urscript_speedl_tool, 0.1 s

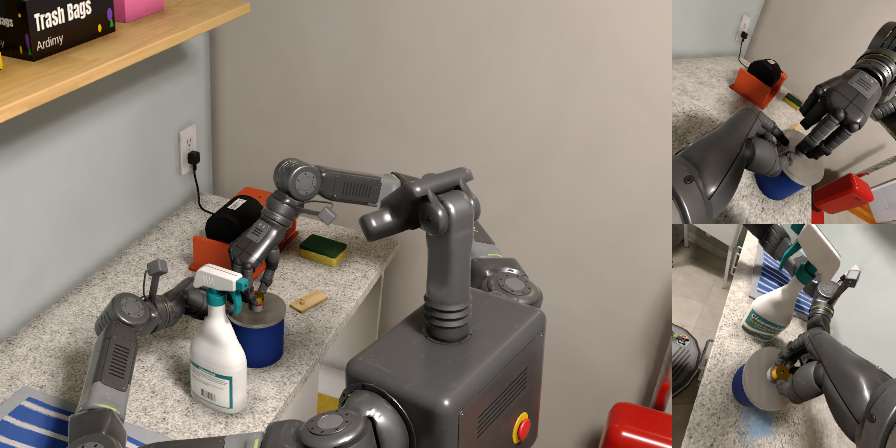R -99 819 1224, 1 100 0, -72 1 -70, 17, tips 8 31 123, 25 62 126, 6 64 125, -10 40 63, -21 40 56. L -145 837 1215, 91 36 20, 21 0 -98, 2, tips 15 -35 124, 16 -60 125, 7 -44 74, -10 -40 66, -22 -39 60. Base. Camera 1831, 3 48 88, 100 -5 0

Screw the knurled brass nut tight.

speedl(in_tool([0.003, -0.018, -0.001, 0.03, -0.01, -1.96]), a=5) # right
rq_move(251) # right
set_thumb([0.000, 0.000, 0.000]) # right
set_index([0.000, 0.000, 0.000]) # right
set_middle([0.000, 0.000, 0.000]) # right
set_ring([0.000, 0.000, -0.014]) # right
set_little([0.000, -0.005, -0.012]) # right
speedl(in_tool([0.003, 0.001, 0.004, 0.00, 0.00, 0.00]), a=5) # left
rq_move(243) # left
set_thumb([0.000, 0.000, 0.000]) # left
set_index([0.000, 0.000, 0.000]) # left
set_middle([0.000, 0.000, 0.000]) # left
set_ring([0.000, 0.000, 0.000]) # left
set_little([0.000, 0.000, 0.000]) # left
set_base([0.000, 0.000, 0.00])
